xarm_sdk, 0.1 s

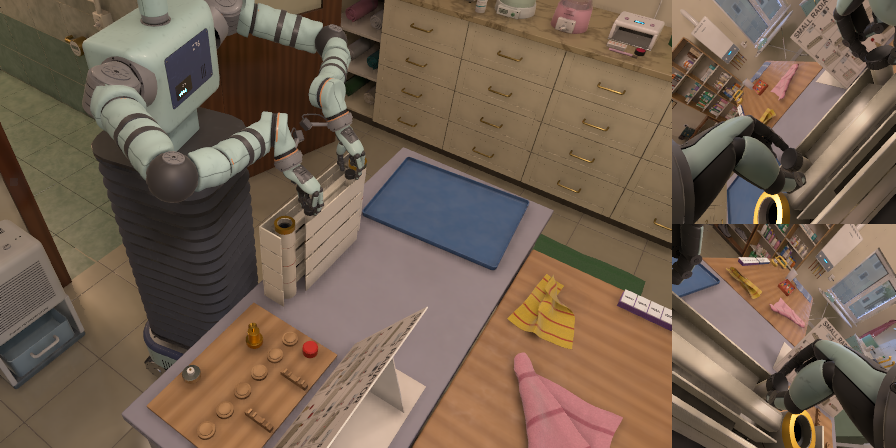R 453 -152 1099, 0 0 -100, 94 -35 0, 12, tips 12 23 104, 13 58 105, 5 38 53. L 494 13 1100, -1 -2 -100, -94 34 0, 21, tips 13 -16 104, 13 -63 105, 5 -36 62. Base. Camera 821 -1034 1968, -23 68 -69, 93 36 4
right.set_servo_cartesian([453.0, -151.7, 1098.6, 179.9, 0.1, 69.3])
right.set_gripper_position(127)
right.move_thumb(12.2, 23.0, 104.3)
right.move_index(13.3, 57.5, 105.1)
right.move_middle(5.2, 37.8, 52.9)
left.set_servo_cartesian([493.6, 13.5, 1099.6, -180.0, -1.4, -109.8])
left.set_gripper_position(225)
left.move_thumb(12.7, -15.5, 104.3)
left.move_index(12.8, -62.8, 105.5)
left.move_middle(5.4, -36.2, 61.9)
base.move(0.0, 0.0, 0.0)

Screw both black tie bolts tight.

right.set_servo_cartesian([452.0, -151.6, 1098.8, 179.9, 0.2, 69.3])
right.set_gripper_position(0)
right.move_thumb(13.2, 29.8, 102.8)
right.move_index(14.4, 46.6, 102.2)
right.move_middle(5.2, 37.9, 52.8)
left.set_servo_cartesian([495.0, 12.8, 1100.3, -179.9, -8.2, -105.1])
left.move_thumb(12.7, -15.3, 104.3)
left.move_index(12.8, -62.0, 105.4)
left.move_middle(5.4, -36.2, 62.0)
base.move(0.0, 0.1, 0.0)
